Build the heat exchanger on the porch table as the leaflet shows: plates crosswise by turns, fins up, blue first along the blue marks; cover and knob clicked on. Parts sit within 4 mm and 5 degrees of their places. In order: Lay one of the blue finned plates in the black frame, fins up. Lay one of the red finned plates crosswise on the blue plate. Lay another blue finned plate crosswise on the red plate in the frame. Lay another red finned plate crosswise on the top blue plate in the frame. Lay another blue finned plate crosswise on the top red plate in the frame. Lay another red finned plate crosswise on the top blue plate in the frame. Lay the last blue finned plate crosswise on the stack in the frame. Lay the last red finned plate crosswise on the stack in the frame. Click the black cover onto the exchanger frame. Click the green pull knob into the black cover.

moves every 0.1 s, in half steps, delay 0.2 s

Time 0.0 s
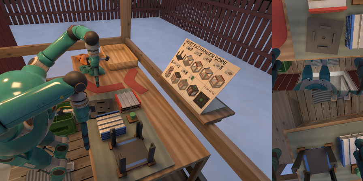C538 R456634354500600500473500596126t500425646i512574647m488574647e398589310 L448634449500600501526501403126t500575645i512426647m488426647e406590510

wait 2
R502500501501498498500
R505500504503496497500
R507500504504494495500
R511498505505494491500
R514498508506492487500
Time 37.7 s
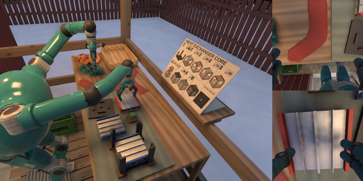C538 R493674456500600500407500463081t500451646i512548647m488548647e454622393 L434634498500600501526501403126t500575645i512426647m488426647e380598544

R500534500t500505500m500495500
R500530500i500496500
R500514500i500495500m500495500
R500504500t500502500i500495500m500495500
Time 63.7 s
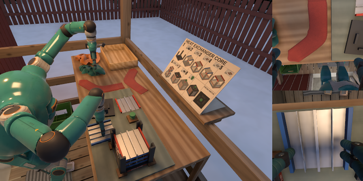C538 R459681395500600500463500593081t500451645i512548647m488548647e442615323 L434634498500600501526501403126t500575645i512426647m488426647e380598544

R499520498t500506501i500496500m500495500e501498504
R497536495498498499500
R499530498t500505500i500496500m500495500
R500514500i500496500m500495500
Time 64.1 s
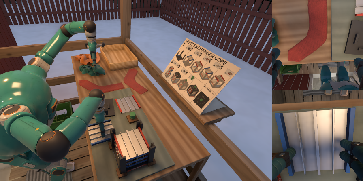C538 R458686395500600499462501592072t500455646i512545647m488544647e442615323 L434634498500600501526501403126t500575645i512426647m488426647e380598544

R500504500i500495500m500495500
Rt500504500m500495500
Rt500505500i500495500m500500499
Rt500501500i500495500m500501500
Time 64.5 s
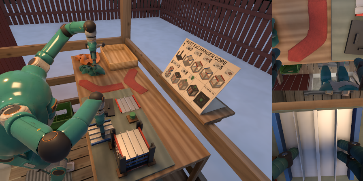C538 R459687395500600499462501592066t500458646i512541647m488541647e442616323 L434634498500600501526501403126t500575645i512426647m488426647e380598544

Rt500506499i500495499m500495499
R500498500t500520497i500485498m500483498
R500488500t500533491i500475495m500474495
R500472500t500536489i500472494m500473494
R500448500t500537488i500471493m500471494
R500428500i500470493
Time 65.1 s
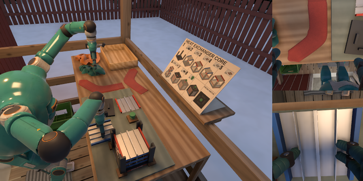C538 R459685395500600499462501592062t500461645i512539647m488540646e442615323 L435634498500600501526501403126t500575645i512426647m488426647e380598544

R499418502t500536489
R500416500
R502416499
R507416496
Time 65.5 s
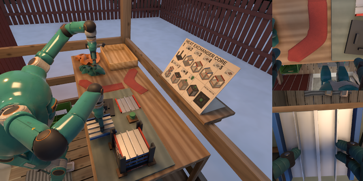C538 R459670395500600500462501592061t500461645i512539647m488540646e440610323 L434634498500600501526501403126t500575645i512426647m488426647e380598544

R521416485e489476501
R535418473e488478499
R551430461e490486497
R564446454e494492498
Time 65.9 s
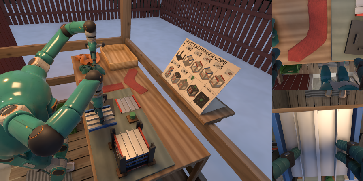C538 R462652393500600500462501592061t500461645i512539647m488540646e437606323 L434634498500600501526501403126t500575645i512426647m488426647e380598544

R569470452500502500500
R569488452
R569500450
R567500449
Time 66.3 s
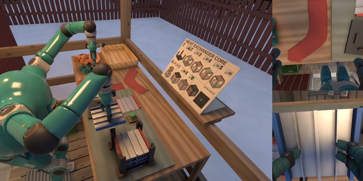C538 R475642383500600500462500593061t500461645i512539647m488540646e437606323 L434634498500600501526501403126t500575645i512426647m488426647e380598544

R567500451
R567504451
R564518454
R561532457
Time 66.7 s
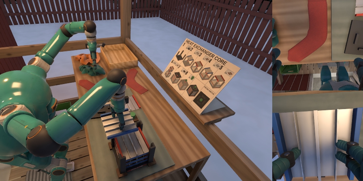C538 R490642372500600500462500593061t500461645i512539647m488540646e439608324 L434634498500600501526501403126t500575645i512426647m488426647e380598544

R545534469
R527528481
R513514491
R503504497
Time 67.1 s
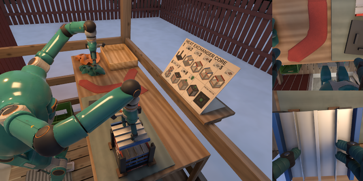C538 R501649364500600500462500593061t500461645i512539647m488540646e441611325 L435634498500600501526501403126t500575645i512426647m488426647e380598544

hold
hold
R500506500
R502514501
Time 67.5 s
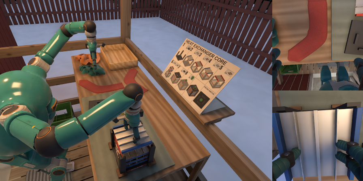C538 R502650363500600500462500593061t500461645i512539647m488540646e441611325 L434634498500600501526501403126t500575645i512426647m488426647e380598544

R502518501
R499516502
R498516499
R500518500
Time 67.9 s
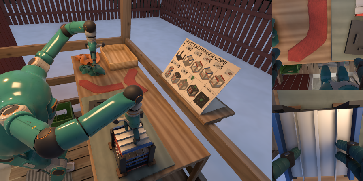C538 R502653364500600500462500593061t500461645i512539647m488540646e441612324 L435634498500600501526501403126t500575645i512426647m488426647e380598544

R500522500
R500526500
R500522500
R500516500
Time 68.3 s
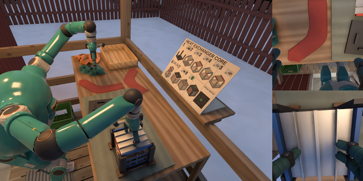C538 R502657364500600500462500593061t500461645i512539647m488540646e441614323 L435634498500600501526501403126t500575645i512426647m488426647e380598544

R500510500
R500506500
R500502500
hold
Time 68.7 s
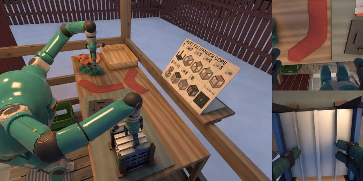C538 R502661364500600500462500593061t500461645i512539647m488540646e441615322 L434634498500600501526501403126t500575645i512426647m488426647e380598544

hold
Rt500519496i500484498m500485498
R500496500t500499500i500499500m500499500
R500488500t500499500i500501500m500501500
R499478502500498500500t500498500i500503500m500503500e500486506
R499462512500490500500t500498500i500504500m500504500
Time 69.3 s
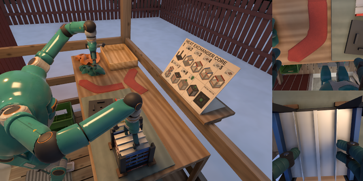C538 R502660364500600500462500593065t500458645i512541647m488541646e441614322 L435634498500600501526501403126t500575645i512426647m488426647e380598544

R496452526500482500500t500492500i500508500m500507500
R496454549500472500500i500506500
R494462569500464500500
R493478581498460499500
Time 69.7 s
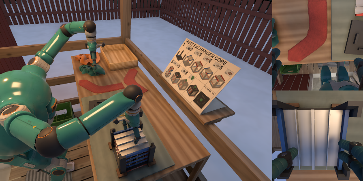C538 R501651369500600500451500587078t500452645i512547647m488547646e442611327 L434634498500600501526501403126t500575645i512426647m488426647e380598544

R491492585498460499500
R491498587500462500500
R491500587500462500500
R491500587500462500500e517492555
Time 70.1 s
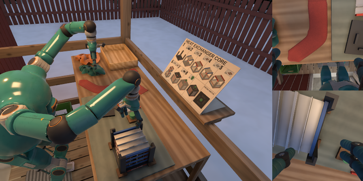C538 R500648387500600500428501569080t500451645i512548647m488548646e448609337 L434634498500600501526501403126t500575645i512426647m488426647e380598544

R491500587500462500500
R491502587502462501500
R491506587502460501500
R493522586500462500500
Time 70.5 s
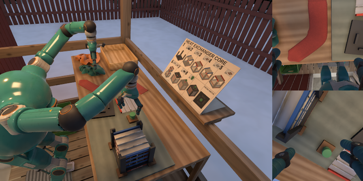C538 R498648406500600500411500546081t500451645i512548647m488548646e452608350 L434634498500600501526501403126t500575645i512426647m488426647e380598544

R493538586500462500500
R491550587500462500500
R491558587500462500500
R491560585501462498500
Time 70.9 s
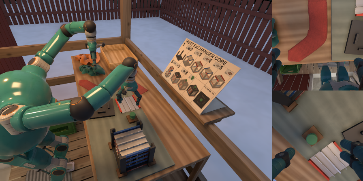C538 R496655424500600500402500519081t500451645i512548647m488548646e455612364 L434634498500600501526501403126t500575645i512426647m488426647e380598544

R491560585501460498500
R491560585500460500500
R491560585500462500500
R493560573501462498500
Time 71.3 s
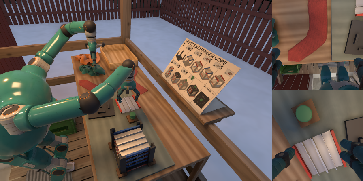C538 R494670445500600499401500486081t500451645i512548647m488548646e457618379 L434634498500600501526501403126t500575645i512426647m488426647e380598544

R494554557502464499500
R496544534502476501500
R499528516500486500500
R501512504
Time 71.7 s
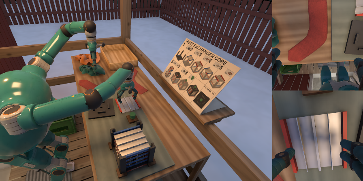C538 R493680455500600500406500466081t500451645i512548647m488548646e455625391 L434634498500600501526501403126t500575645i512426647m488426647e380598544

hold
hold
R500518500t500507500i500496500m500495500
R498534499
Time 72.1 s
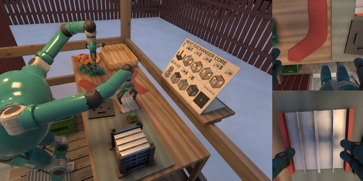C538 R493681456500600500407500463081t500451645i512548647m488548646e455626392 L434634498500600501526501403126t500575645i512426647m488426647e380598544

R498532499i500495500m500495500
R500514500t500504500i500495500m500495500
Rt500499500i500495500m500495500
R500502500t500499500i500495500m500495500
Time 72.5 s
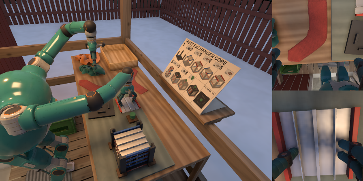C538 R493687456500600500407500463068t500457645i512542647m488542646e456629391 L435634498500600501526501403126t500575645i512426647m488426647e380598544

Ri500495500m500495500
Ri500495500m500500501
Rt500507500m500495500
R500498500t500521497i500486498m500485498
R500490500t500533492i500476494m500475494
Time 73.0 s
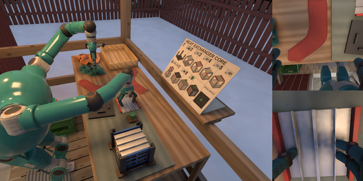C538 R493687456500600500407500463066t500456645i512539647m488539647e456629391 L434634498500600501526501403126t500575645i512426647m488426647e380598544

R501478498t500536490i500472493m500472493
R501462488t500537489i500471492m500470492
R503448476i500471493
R505440454
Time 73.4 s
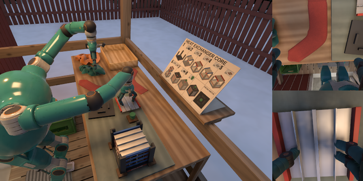C538 R493681454500600500407500463061t500459645i512538647m488538646e456627390 L434634498500600501526501403126t500575645i512426647m488426647e380598544

R505438433
R507438419
R509438415e499464425
R509440413e493462425
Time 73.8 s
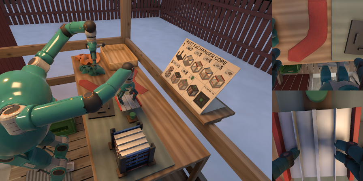C538 R494670442501600500407501463061t500459645i512538647m488538646e457620378 L435634498500600501526501403126t500575645i512426647m488426647e380598544

R509440413e491468431
R509438415
R509440415
R509448413
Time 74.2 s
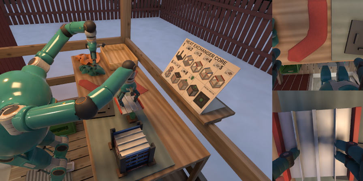C538 R496657423500600500407500463061t500459645i512538647m488538646e455613362 L434634498500600501526501403126t500575645i512426647m488426647e380598544

R509460413
R509476413
R509490415
R507498412
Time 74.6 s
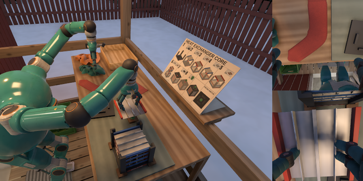C538 R498648405500600500407501463061t500459645i512538647m488538646e452610349 L434634498500600501526501403126t500575645i512426647m488426647e380598544

R507500412
R509500413
R509500413
R509500413
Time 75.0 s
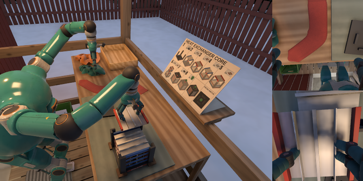C538 R500648386500600500407500463061t500459645i512538647m488538646e448611336 L434634498500600501526501403126t500575645i512426647m488426647e380598544

R509500415
R507500427
R506502443e483498474
R504506466
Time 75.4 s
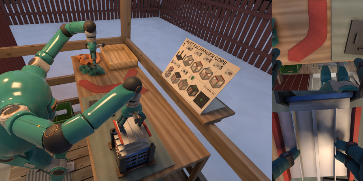C538 R501648368500600500407500463061t500459645i512538647m488538646e444613327 L434634498500600501526501403126t500575645i512426647m488426647e380598544

R502506486
R501506498
R500502500
hold
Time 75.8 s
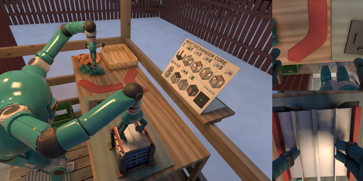C538 R502650364500600500407500463061t500459645i512538647m488538646e442613325 L435634498500600501526501403126t500575645i512426647m488426647e380598544

hold
R498508499
R498516499
R500518500
R500516500
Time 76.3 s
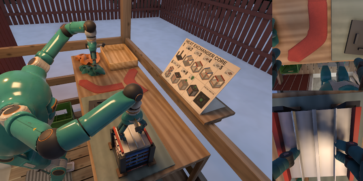C538 R502652364500600500407500463061t500459645i512538647m488538646e442614324 L434634498500600501526501403126t500575645i512426647m488426647e380598544

R500516500
R500516500
R500514500
R500510500
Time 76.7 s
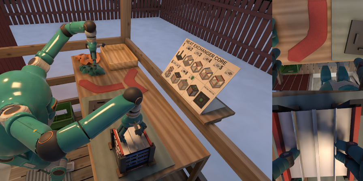C538 R502655364500600500407500463061t500459645i512538647m488538646e442615323 L434634498500600501526501403126t500575645i512426647m488426647e380598544

R500508500
R500506500
hold
hold
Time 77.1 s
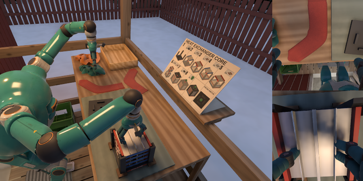C538 R502657364500600500407500463061t500459645i512538647m488538646e442615323 L434634498500600501526501403126t500575645i512426647m488426647e380598544

hold
R500502500t500519497i500485498m500485498
Rt500499500i500499500m500499500
R500494500t500499500i500501500m500501500
R500484500t500498500i500503500m500503500
R500464500502498501500t500498500i500504500m500504500
R497450503t500493500i500509500m500508500
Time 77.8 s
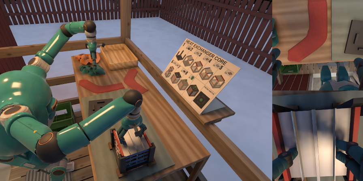C538 R502656363500600500407500463066t500456645i512540647m488540647e442615323 L435634498500600501526501403126t500575645i512426647m488426647e380598544

R492450512500502500500t500486500i500516500m500516500
R485462523t500480500i500522500m500522500
R473478542500504500500t500484501i500519500m500520500
R461492561500504500500t500489500
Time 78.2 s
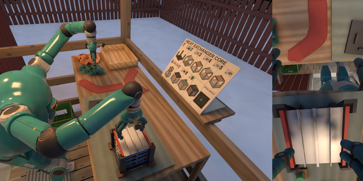C538 R500646366500600500407500463096t500443646i512556647m488556647e442612325 L434634498500600501526501403126t500575645i512426647m488426647e380598544

R454498572500504500500t500494500e503490511
R450500577500504500500e504486516
R448500576500504500500t500499500
R448500576501504502500
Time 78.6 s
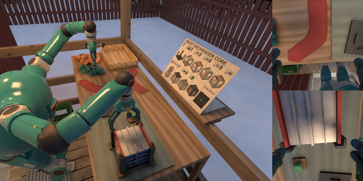C538 R491645380501600500406501466119t500431646i512567647m488568647e443610328 L434634498500600501526501403126t500575645i512426647m488426647e380598544

R450502577501504502500
R449508579500504500500
R448522578500506500500
R448536578
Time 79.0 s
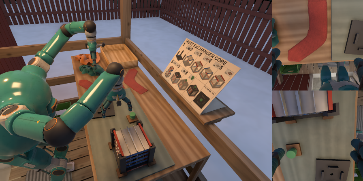C538 R480646397500600500405500469119t500431646i512567647m488568647e446608334 L434634498500600501526501403126t500575645i512426647m488426647e380598544

R450550577502504501500e518502539
R450558577502504501500
R448560578502504501500
R448562578502504501500
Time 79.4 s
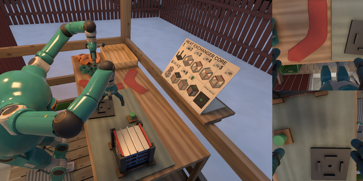C538 R469656414501600500404501473119t500431646i512567647m488568647e450609343 L434634498500600501526501403126t500575645i512426647m488426647e380598544

R448560578500504500500
R450560577500504500500
R451558573502504501500e515514569
R455554568502504501500e510510565
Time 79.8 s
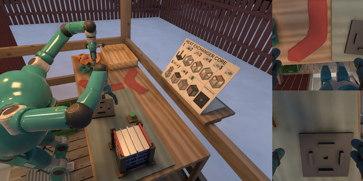C538 R458669431500600500403500476119t500431646i512567647m488568647e455613356 L434634498500600501526501403126t500575645i512426647m488426647e380598544

R466542550502504501500e507514552
R480528532e505514531
R492512514502502501500
hold
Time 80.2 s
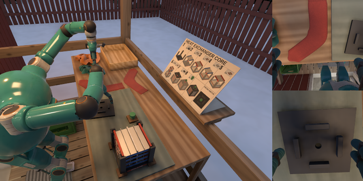C538 R450678442500600500402500478119t500431646i512567647m488568647e456615367 L434634498500600501526501403126t500575645i512426647m488426647e380598544

R500500500
hold
R500502500t500504500i500497500m500497500
R500518500t500505500i500496500m500496500
R500532500498500499500m500496500
